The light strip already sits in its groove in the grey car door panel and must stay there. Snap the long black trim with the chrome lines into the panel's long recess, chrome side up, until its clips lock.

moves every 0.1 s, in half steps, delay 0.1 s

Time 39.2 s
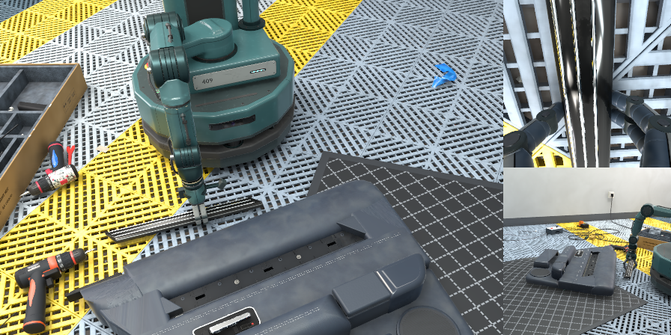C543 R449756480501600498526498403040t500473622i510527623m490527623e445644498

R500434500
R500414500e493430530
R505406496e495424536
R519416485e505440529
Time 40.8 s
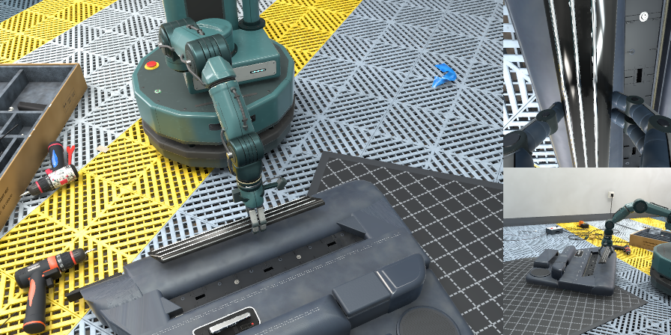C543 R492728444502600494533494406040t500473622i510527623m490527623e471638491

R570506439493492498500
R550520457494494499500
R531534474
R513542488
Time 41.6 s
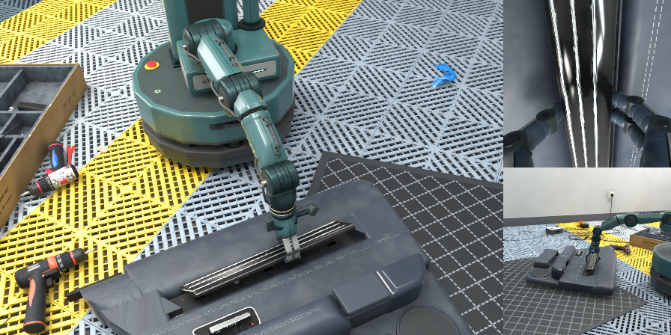C543 R508739431503599490538490408040t500473622i510527623m490527623e486659485

hold
hold
R499500498
R499506498499500498500
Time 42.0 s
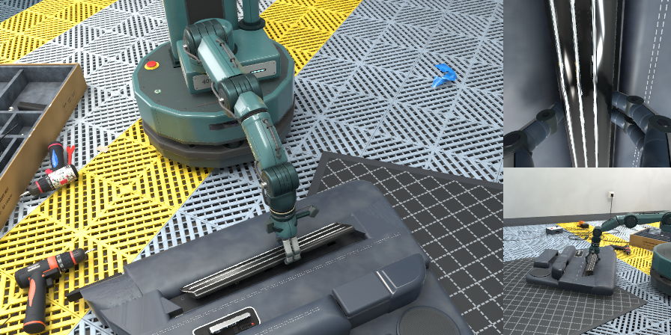C543 R508740431503599490538490408040t500473622i510527623m490527623e486660485

R500508500500500497500
R500508500
R502508499
R500508500
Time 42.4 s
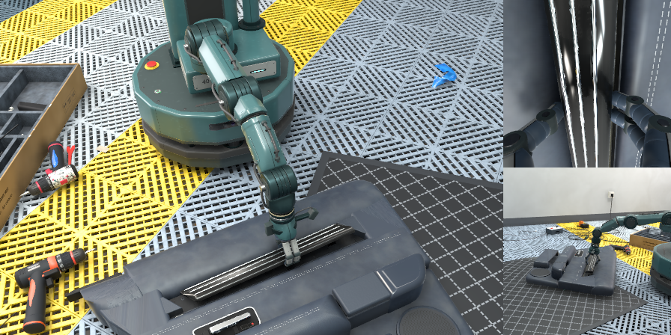C543 R508742430505599491538490408040t500473622i510527623m490527623e486661484

R498508501
R500506500
R499504498
hold
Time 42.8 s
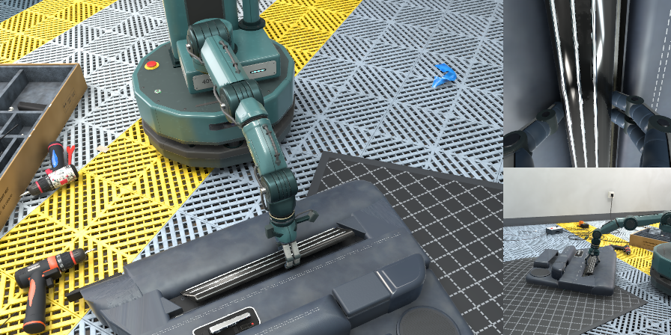C543 R508744430505599491538489408040t500473622i510527623m490527623e486664485

hold
R497498500
hold
hold
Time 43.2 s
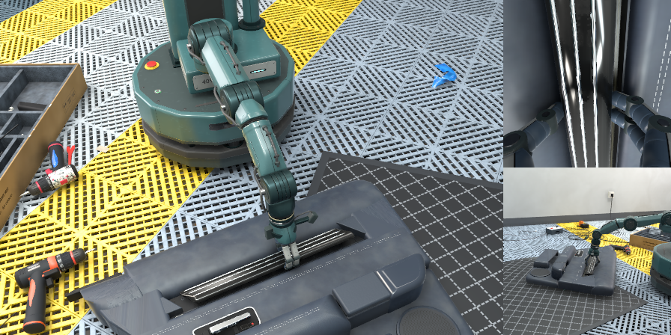C543 R508744430505599491538489408040t500473622i510527623m490527623e486665485

R497496500
hold
R497498500
hold
R497498500
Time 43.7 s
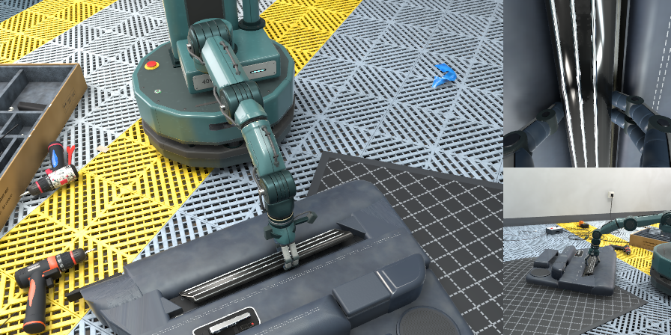C543 R507744430505599491538489408040t500473622i510527623m490527623e486665485

hold
R497498500
hold
R497496500
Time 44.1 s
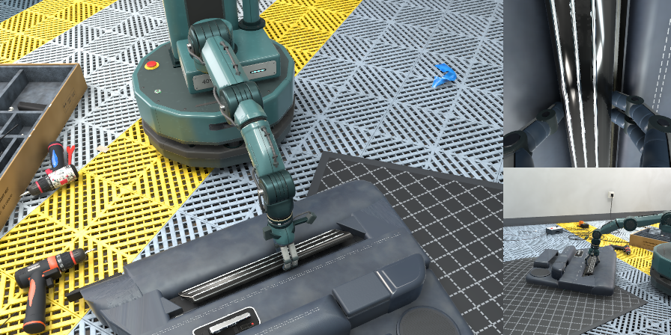C543 R507744429505599490538489408040t500473622i510527623m490527623e486665484

hold
R497498500
hold
R497498500
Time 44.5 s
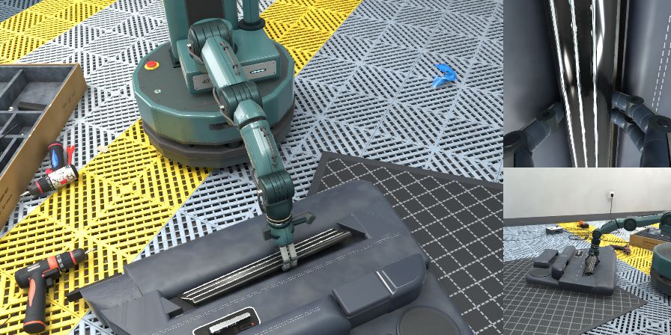C543 R506744429505599491538489408040t500473622i510527623m490527623e486665484

hold
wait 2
R500500503498502501500
R504502505
R504502505500502503500
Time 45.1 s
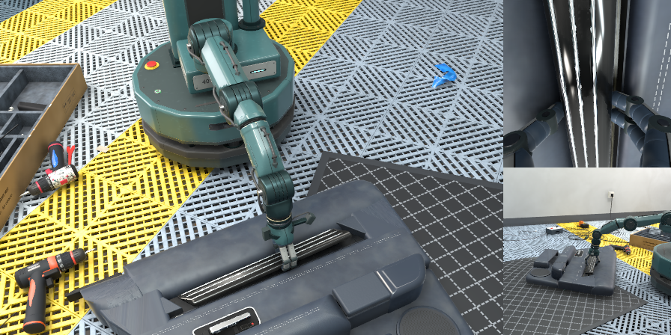C543 R506744429504599490537489408040t500473622i510527623m490527623e486665484

R502504503500500503500
hold
hold
hold
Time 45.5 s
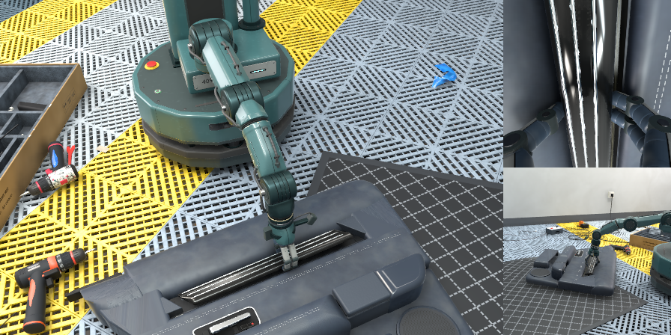C543 R507745429503599490538489408040t500473622i510527623m490527623e487665485

R500498500
hold
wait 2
Rt500511497i500491498m500491498
R500500503t500502500i500498500m500498500
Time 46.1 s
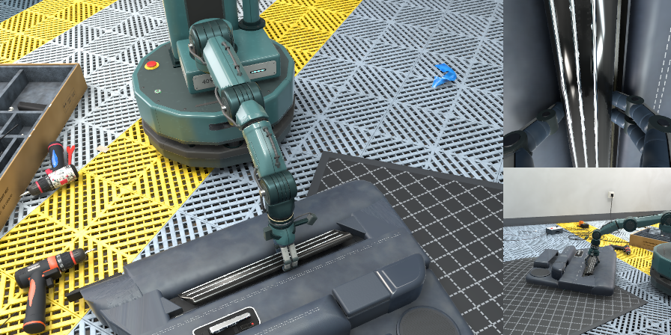C543 R507745429503599490538490408040t500473622i510527623m490527623e487666485

Rt500499500i500501500m500501500
Rt500497500i500502500m500502500
hold
hold
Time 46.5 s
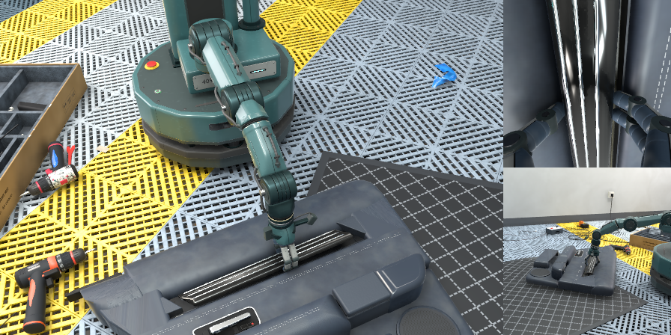C543 R507745429503599490538489408043t500473622i510531623m490531624e487665485

hold
Ri500499500
R500498503t500496501
R500494503t500495501m500499500
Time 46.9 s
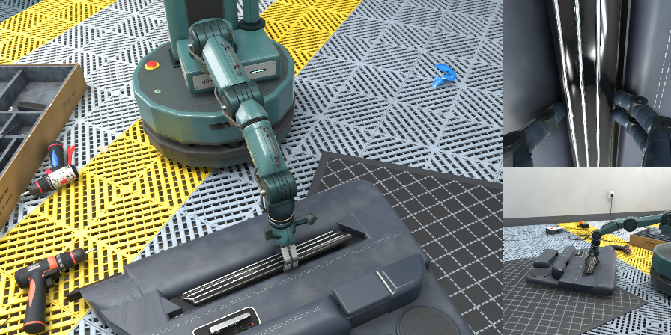C543 R507745429503599490538489408044t500473622i510531623m490531624e487665485

R498488504i500498500
R498484504t500495500m500498499
R498486501t500495500i500499500m500499500
hold
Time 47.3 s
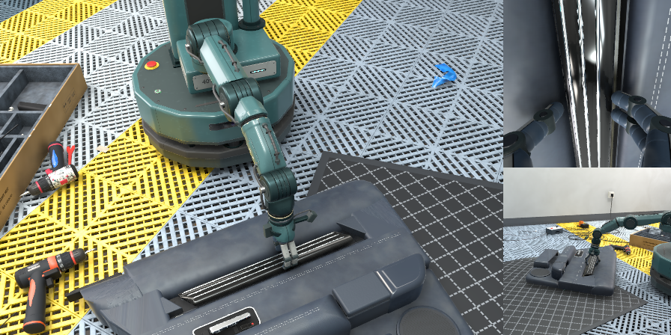C543 R507743430503599490537489408046t500469622i510530623m490530623e486662484

R498496501t500499500
Rt500502500
hold
R500498500t500506500i500493500m500493500
R503496498500498497500t500512500i500488500m500488500
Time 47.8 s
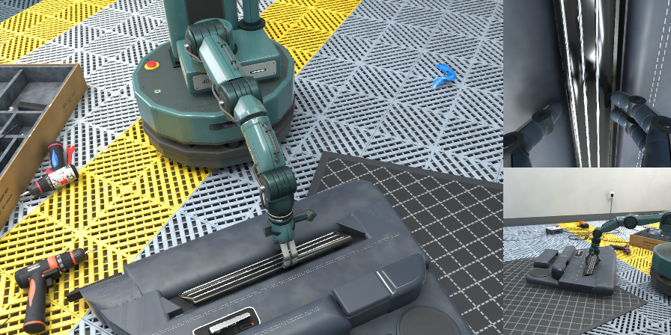C543 R507742430503599490538489408046t500469622i510529623m490530624e486661484

R505494496501498494500t500512500i500488500m500487500
Rt500511500i500494500m500494500
Rt500505500i500494500m500494500
R500500500t500502499i500497499m500497499
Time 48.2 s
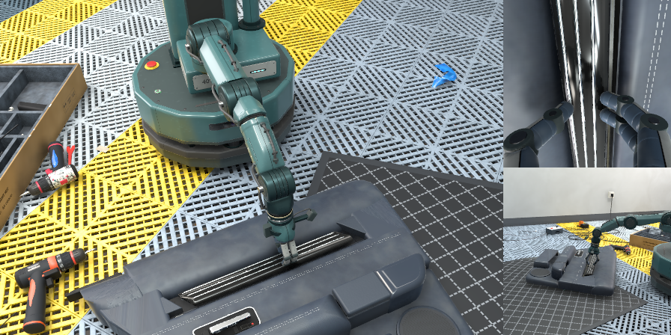C543 R507741429505599490538489408023t500481622i510518623m490518624e485662484

R500502500t500510496i500490497m500490497
R498504501t500509497i500492498
R500504500500500500500t500505499i500497499m500496499
R502508499
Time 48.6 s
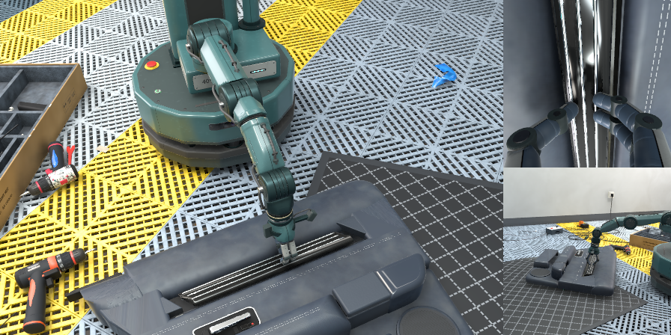C543 R507742430505599491538490408011t500485621i510511622m490511622e486662484

R500510497t500500501i500505502m500505502
R500514500
R500518500t500500501
R500522500t500501501i500504502m500505502
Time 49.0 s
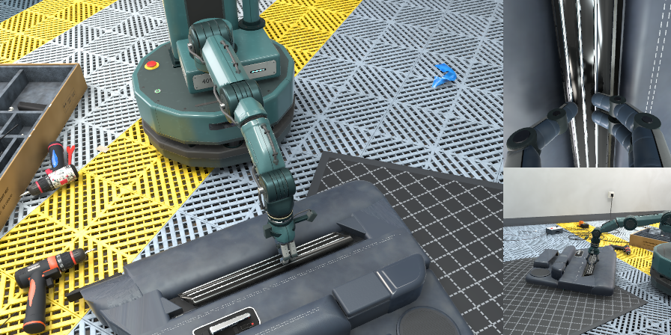C543 R507742429505599491538490408013t500483622i510511622m490511622e486664484

R500524500i500505502m500505502
Rt500500501m500504502
Rt500504499i500501501m500499500
Rt500505499i500499501m500498500
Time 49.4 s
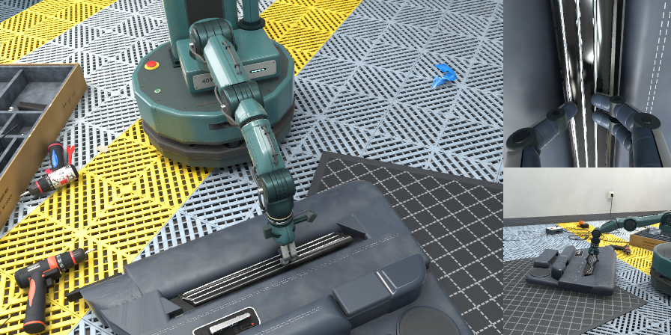C543 R507742429505599491538490408014t500482622i510511621m490511622e487665484

hold
Rt500506499
hold
R500520503
R500516503
R500512503
R500508503
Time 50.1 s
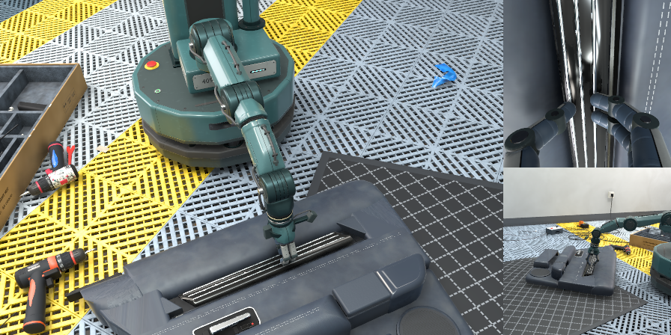C543 R507742429505599491538490408013t500482622i510510622m490510622e486664484

R500506503
R500506503
R498508504
R498508504
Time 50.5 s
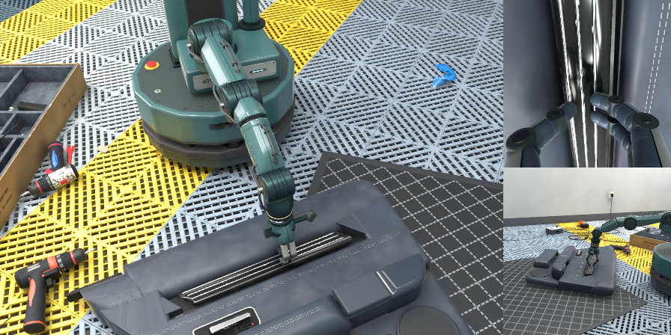C543 R507742429505599491538489408013t500483622i510510622m490510622e486663484

R496508505i500499500
hold
R498508504t500503499i500499500
R498508504t500502499i500500501m500501500
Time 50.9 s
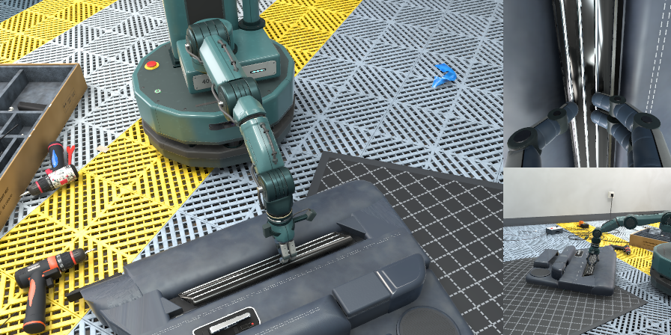C543 R507742430505599490538489408012t500484622i510511622m490510622e485662484

Rt500501500i500501501m500502501
hold
Rt500502499m500501500
hold
R498508504t500501500
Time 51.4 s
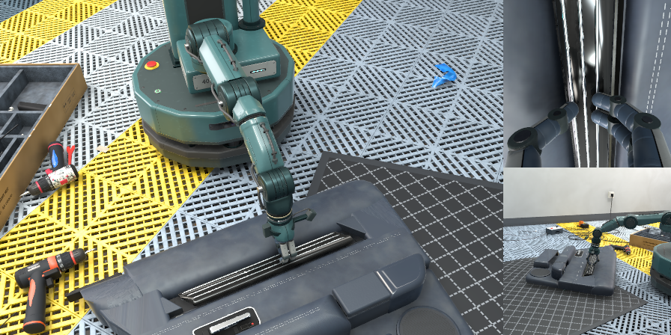C543 R507742430505599490538489408012t500484621i510512622m490510622e485662484

R498508507t500502499i500499500m500499500
Rt500503499i500498500
R498508507
R498508507
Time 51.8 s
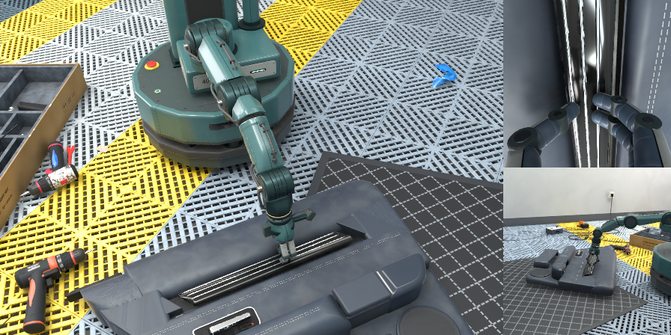C543 R507742430505599490538489408011t500485621i510512622m490510622e485661484

R498508507
R496508508t500502500
hold
Rt500502500
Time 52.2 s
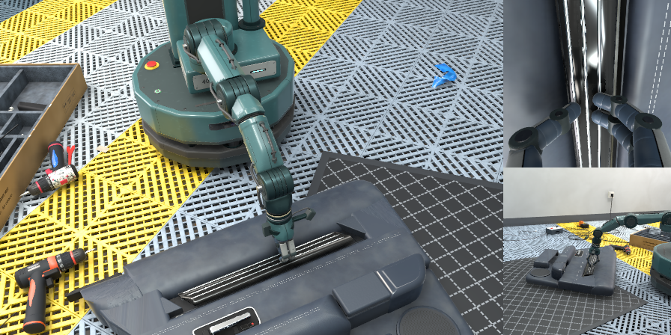C543 R507742430506599490538488408010t500487621i510512622m490510622e485660484

Ri500497500m500498500
Rt500501500i500498500m500499500
Rt500499500m500500501
R498504504t500498501i500500501m500501501
R498494504t500492501i500506501m500508501
R504488505t500485501i500514501m500516501
R518486504t500484501i500517501m500519501
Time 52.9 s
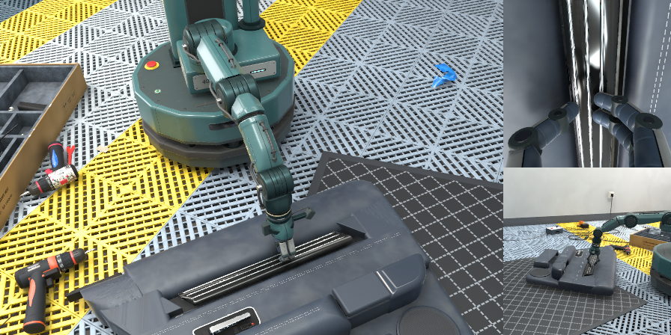C543 R507741431505599490538489408017t500483622i510515623m490514623e484659484

R535488506t500488500
R551492511
R562496518
R563500523501500502500t500499500
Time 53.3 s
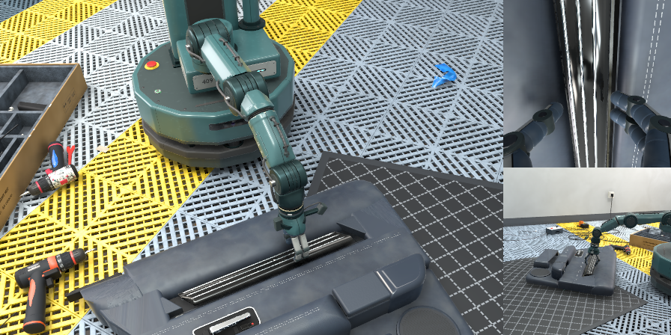C543 R517740433505599491538489408046t500469622i510530623m490530623e491659486

R554504522
R541506517502500499500
R526506511
R514506505
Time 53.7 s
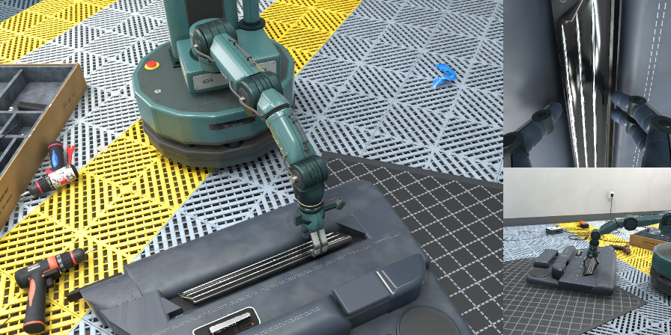C543 R526741437505600492538491408047t500468622i510530623m490530623e497661488

R502506503
hold
hold
hold
R500504500
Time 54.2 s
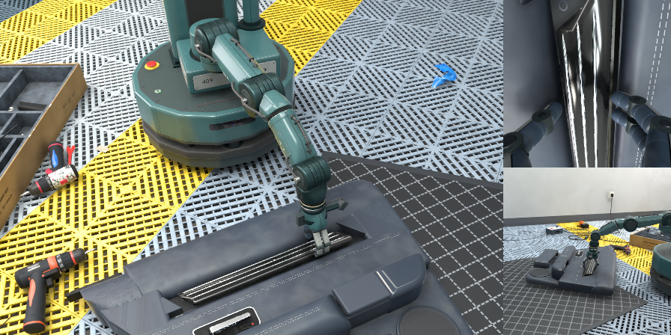C543 R527742437505600492538491408047t500468622i510530623m490530623e498662488

R500510500
R498512501
R498510501
R498506501
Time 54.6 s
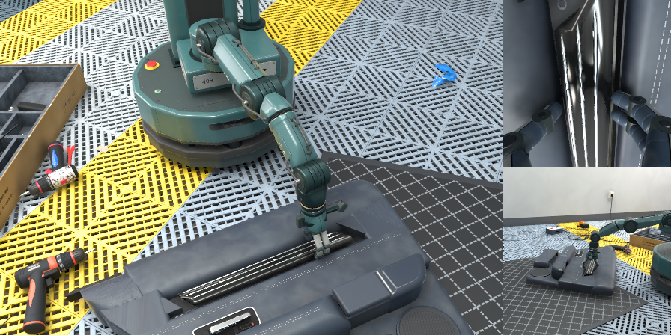C543 R527744437505600492538490408046t500469622i510530623m490530623e499665489

hold
hold
R500500503t500500501i500499500m500499500
Rt500506499i500495499m500495499
R500500503t500511498i500490498m500490498
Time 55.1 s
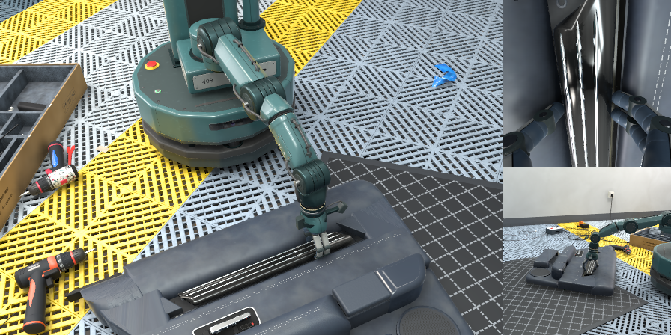C543 R527744437505600492538491408044t500471622i510530623m490530623e499665489

Rt500512497i500490498m500490498
R498498501t500509499i500492499m500492499
Rt500506499i500494499m500494499
R500498503t500504500i500496500m500496500
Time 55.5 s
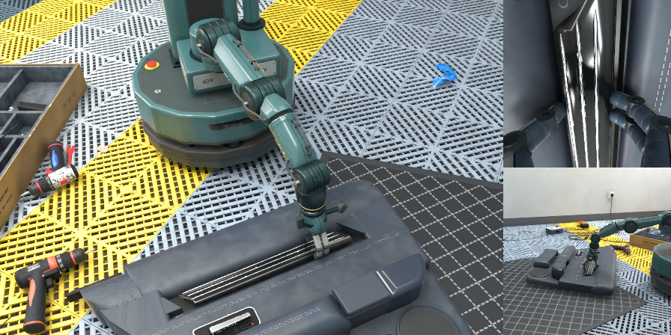C543 R527745438505600492538490408040t500473622i510528623m490528623e499665489

Rt500503500i500497500m500497500
R498498504t500502500i500498500m500498500e496504501
Rt500501500
Ri500498500m500498500
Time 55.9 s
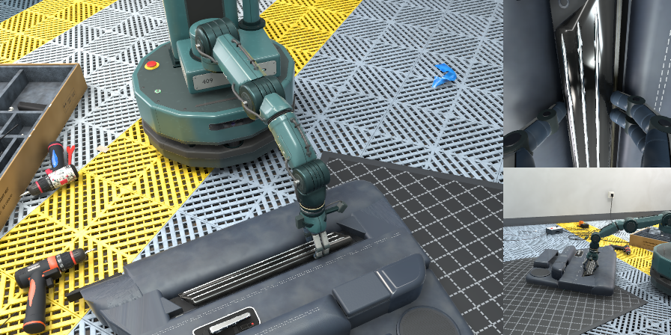C543 R527745438505600491538490408041t500473622i510529623m490529623e498665489

Rt500499500
Rm500498500
Ri500498500m500499500
R500498500t500499500i500499500
Ri500501500m500501500
R500494500t500498500i500502500m500502500
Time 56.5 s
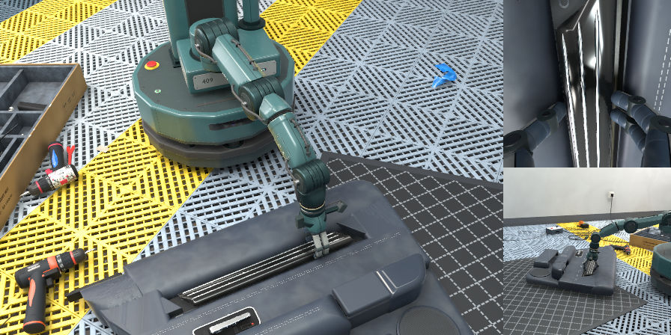C543 R527745438505600492538490408042t500473622i510529624m490529623e498665489

R499490498t500497500
R496486498t500497500i500501500m500501500
R494484499t500497500
R497486500
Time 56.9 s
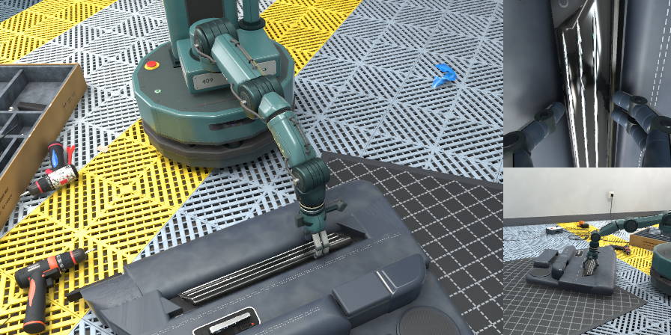C543 R526743437505600492538491408046t500470622i510531623m490531623e498664489

hold
hold
hold
R482496493t500508500i500491500m500491500
R463492485t500512500i500488500m500488500
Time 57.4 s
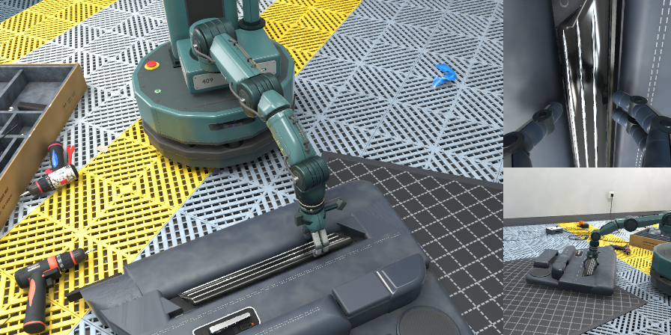C543 R526742437505600492538491408047t500469622i510531623m490531623e497662488

R449492479t500512500i500488500m500488500
R442496476497500500500t500504499i500496499m500497499
R440500478t500514495i500488496m500488496
R447500480t500503499i500497499m500497499
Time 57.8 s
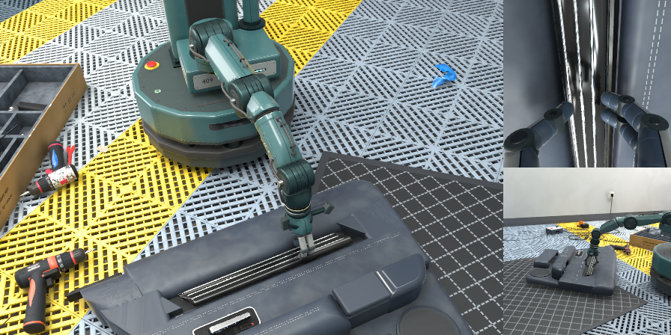C543 R516741433505599491538490408025t500480622i510520623m490520623e491661486

R461502485t500514495i500489497m500489497
R476502491t500498503i500501502m500501502
R489504496t500505499i500495499m500496499
R497508500t500514493i500487495m500487495
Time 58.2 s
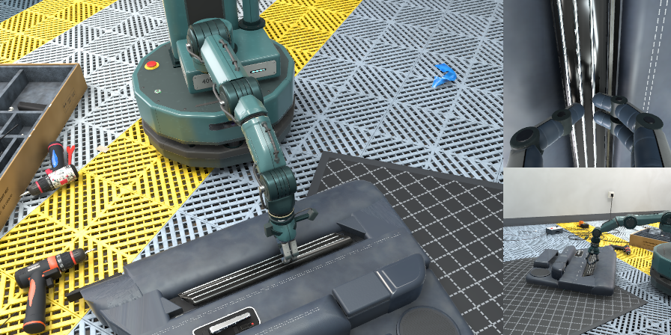C543 R507741429505599490538489408009t500489620i510512622m490513622e486662484

R501508502t500496502i500502501m500502501
R501508502
R498508501t500488505
R497510502t500490503
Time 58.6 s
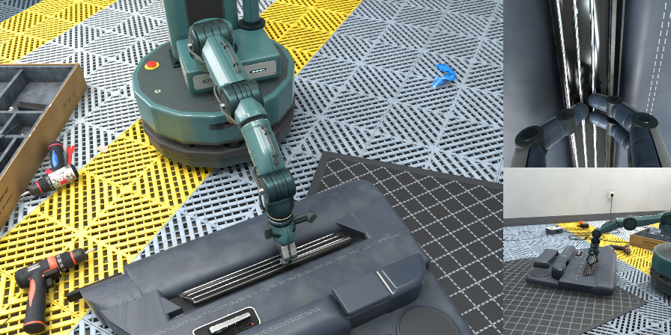C543 R507743429505599490538489408005t500493619i510512622m490512622e486664484

R498514504t500489504
R498516504t500487504
R498518504t500486505
Rt500485506
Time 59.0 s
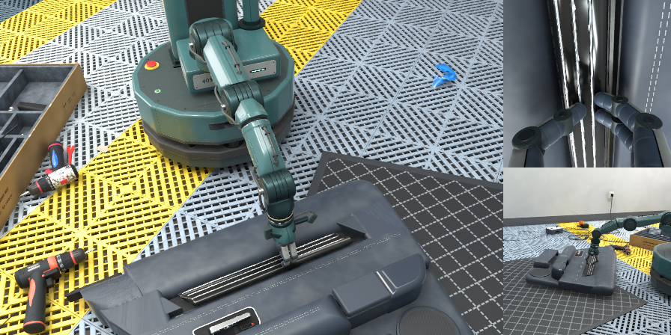C543 R508743429505599490538489408008t500491618i510513623m490514623e487665485

Rt500484507i500501501
Rt500483507
Rt500482507
Rt500481507
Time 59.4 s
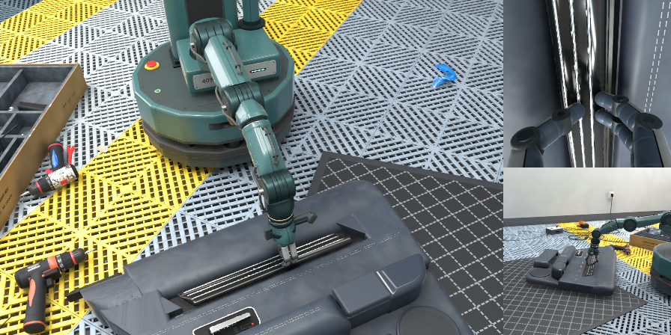C543 R508743429505599490538489408010t500490619i510515624m490514623e487666485

R498516507t500475506i500504499m500504500
R498504507t500464503i500512499m500513500
R496488508t500451499i500520500m500520500
R499466506t500451493i500526500m500525500e486462498
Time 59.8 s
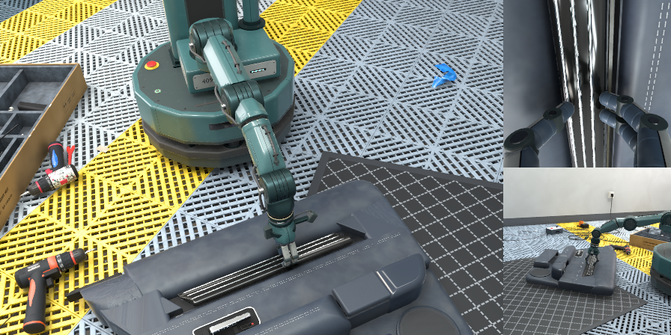C543 R507742429505599490538489408046t500464624i510524623m490525623e486663484

R503444508t500469494i500527500m500527500
R516446521498496501500t500482496
R533456537495490504500t500505502
R557474562494484505500t500511504
